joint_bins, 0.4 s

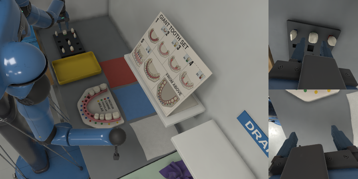R joints 27 -11 117 21 -114 -106, 340 -263 139, 2 36 -93, 100 -5 0, 94. L joints 66 38 44 0 -82 27, 303 727 84, 0 0 -100, 100 6 0, 42. Torso joints 772. Base. Camera 163 -695 1252, 30 50 -81, 92 -38 10

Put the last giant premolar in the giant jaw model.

128 128 128 128 128 128 255 129 140 84 129 160 128 115 128 128 128 128
